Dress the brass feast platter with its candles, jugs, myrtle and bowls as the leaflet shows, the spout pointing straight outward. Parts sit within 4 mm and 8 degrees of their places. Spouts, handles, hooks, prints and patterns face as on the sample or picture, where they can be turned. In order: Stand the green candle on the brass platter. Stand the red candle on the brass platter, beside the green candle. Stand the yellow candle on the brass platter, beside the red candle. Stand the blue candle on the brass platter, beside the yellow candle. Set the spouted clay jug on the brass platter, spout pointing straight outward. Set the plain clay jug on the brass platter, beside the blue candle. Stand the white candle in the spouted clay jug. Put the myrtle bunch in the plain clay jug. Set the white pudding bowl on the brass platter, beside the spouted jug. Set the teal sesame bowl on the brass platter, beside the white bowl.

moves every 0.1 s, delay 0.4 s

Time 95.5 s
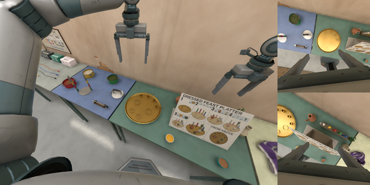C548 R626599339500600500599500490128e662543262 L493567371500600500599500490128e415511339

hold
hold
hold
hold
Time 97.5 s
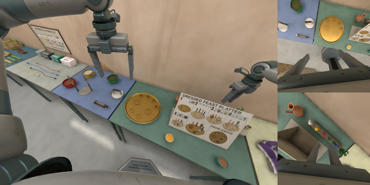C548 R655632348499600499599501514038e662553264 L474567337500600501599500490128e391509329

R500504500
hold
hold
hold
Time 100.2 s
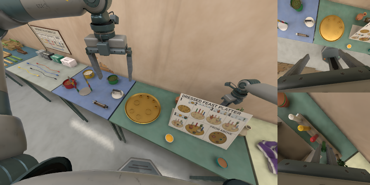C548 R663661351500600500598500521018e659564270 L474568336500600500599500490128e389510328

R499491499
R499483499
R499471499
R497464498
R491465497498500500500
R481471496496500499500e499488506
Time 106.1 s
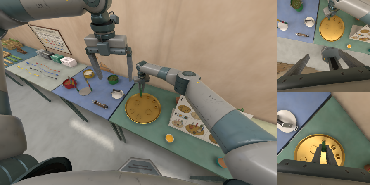C548 R507661400500600500598500521018e559574335 L474568336500600500599500490128e390509328

R502500498500501500517
R502499498
hold
hold
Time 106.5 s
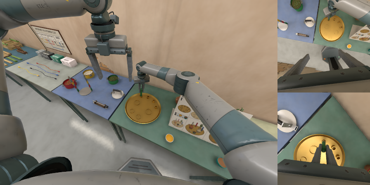C548 R507661401500600500598500521018e558575335 L474568336500600500599500490128e390510328

R500496498
R500491498
R500483498
R501471499
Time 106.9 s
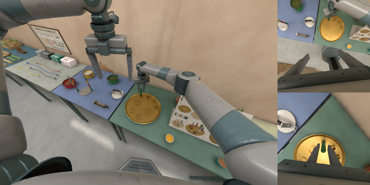C548 R507661400500600500598500520035e559574334 L474568336500600500599500490128e390509327

R503462498
R510463495
R520470492
R537480487e544487498
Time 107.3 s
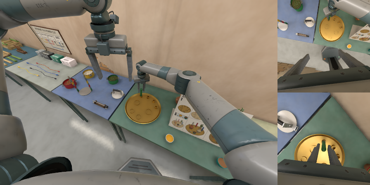C548 R507659400500600500598500520035e560573335 L474568336500600500599500490128e390509327

R551485482500499501504
R561491479
R564493478
R565496478499500500500e561497482
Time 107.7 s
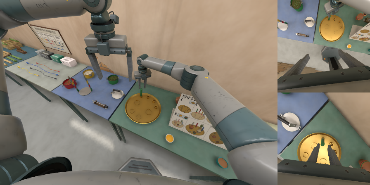C548 R510647399500600500598499520035e567567336 L474568335500600500599500490128e391509327

R565497478e557496480
R565498479e555496477
R565498479
R565500479
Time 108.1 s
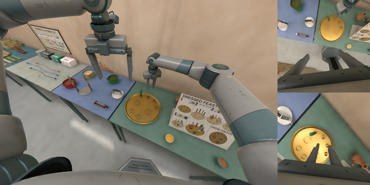C548 R529643393500600501598500521039e589564333 L474568335500600500599500490128e390509327

R565500479
R565500480
R565500480e542497468
R564500480e539495468
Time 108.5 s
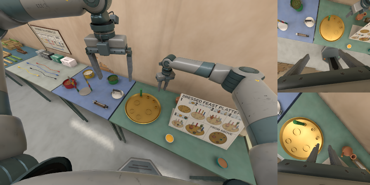C548 R552642386500600501598500521039e611562324 L474568336500600500599500490128e390510327

R564500480e536494468
R564499480
R564499480
R564500479
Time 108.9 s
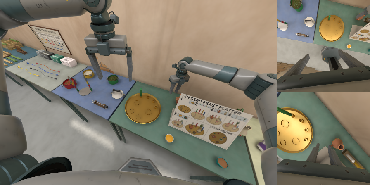C548 R575643379499600500598500521039e628562313 L474568336500600500599500490128e390509328

R564500479
R564499479
R564499480e521495469
R564499480
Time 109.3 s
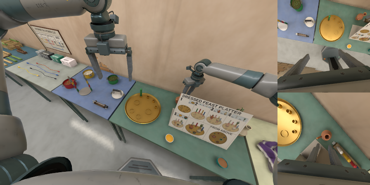C548 R598642372499600500598500521039e642560300 L474568336500600500599500490128e390509328

R563500480
R560501481
R556503482
R543506486
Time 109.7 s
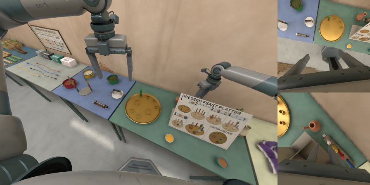C548 R621643365499600500598501521039e651559286 L474568336500600500599500490128e390509328

R528508490500501499500
R513505495
hold
hold
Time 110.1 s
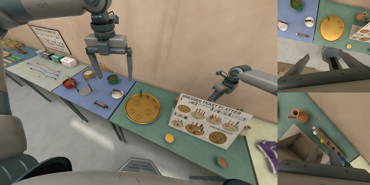C548 R643644359499600500598501521039e657559276 L474568336500600500599500490128e390509328

hold
hold
R499499499
hold
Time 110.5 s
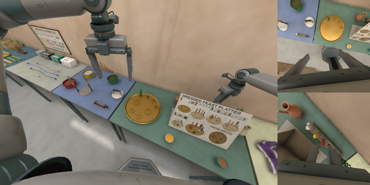C548 R651646356500600500598500520039e658560273 L474568336500600500599500490128e389510328

R498499500
R496499500
hold
hold
hold
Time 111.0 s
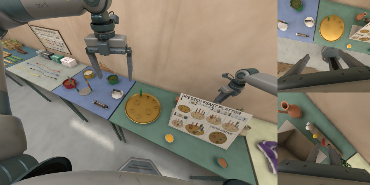C548 R651646356500600500598500520039e658560273 L474568336500600500599500490128e390509328

R499506499
R499514499
R499525499e495509509
R499531500e494510510
R499530500
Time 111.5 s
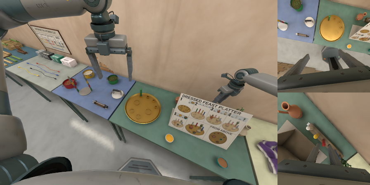C548 R650646357500600500598500520039e658560273 L474568336500600500599500490128e390509328

R498524499
R498513499
hold
R499499499
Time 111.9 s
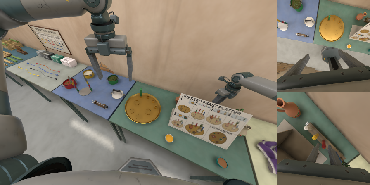C548 R650654357500600500598500520039e657563275 L474568336500600500599500490128e390510328

R499498499500500500461
hold
hold
hold
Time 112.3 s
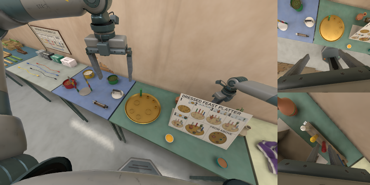C548 R650661357500600500598500520039e656565276 L474568336500600500599500490128e389510328

hold
hold
R499491499
R499482499
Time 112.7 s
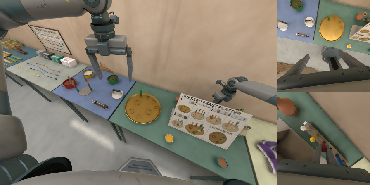C548 R650661357500600500598500520018e656565276 L474568336500600500599500490128e390510328

R499470499
R497464499
R490466497497500499500
R479473495493501499500
R462480495488501498500
R447484496484502497500e478495542
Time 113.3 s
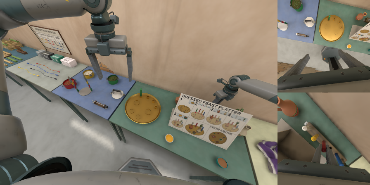C548 R650656357500600500598500520018e657563275 L474568336500600500599500490128e389510328

R438485500484501496500e472496549
R436485505487501497500e469496550
R436485513491500498500
R438486520496499500500
